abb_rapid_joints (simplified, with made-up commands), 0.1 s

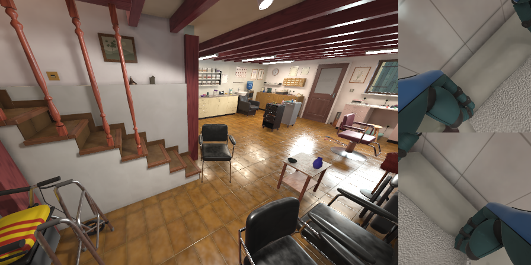R joints 96 15 -132 46 119 -33 45, 740 -45 886, -16 -1 -99, 99 3 -16, 0, tips 16 38 123, 20 45 122, 4 50 126. L joints 73 33 -77 51 72 -55 35, 741 154 889, -21 1 -98, -98 3 21, 0, tips 14 -40 122, 22 -48 125, 3 -49 125. Torso joints 653. Base. Camera -65 3058 1580, -43 -81 -39, -88 47 1
T_ROB_R: MoveAbsJ [95.8,15.2,-132.5,45.5,119.4,-33.0,44.6], v10, fine, tool0;
T_ROB_R: g_MoveTo 0.0;
T_ROB_R: Set_thumb [15.5,37.9,123.0];
T_ROB_R: Set_index [20.3,45.3,122.2];
T_ROB_R: Set_middle [3.9,49.7,126.1];
T_ROB_L: MoveAbsJ [72.7,33.3,-76.9,50.8,71.8,-55.0,35.3], v10, fine, tool0;
T_ROB_L: g_MoveTo 0.0;
T_ROB_L: Set_thumb [13.6,-39.5,122.2];
T_ROB_L: Set_index [22.0,-48.0,124.9];
T_ROB_L: Set_middle [3.2,-49.2,124.9];
Set_torso [653.1];
Set_base [0.0,0.0,0.0];

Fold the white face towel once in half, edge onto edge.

T_ROB_R: MoveAbsJ [104.4,20.4,-136.0,64.8,102.2,-26.6,67.6], v800, fine, tool0;
T_ROB_R: Set_thumb [16.0,33.9,122.0];
T_ROB_R: Set_index [20.5,60.5,124.2];
T_ROB_R: Set_middle [3.9,65.7,125.6];
T_ROB_L: MoveAbsJ [72.8,41.7,-78.8,69.6,63.6,-55.4,50.4], v800, fine, tool0;
T_ROB_L: g_MoveTo 24.5;
T_ROB_L: Set_thumb [13.7,-21.6,123.3];
T_ROB_L: Set_index [23.6,-71.2,127.5];
T_ROB_L: Set_middle [2.2,-68.8,126.4];
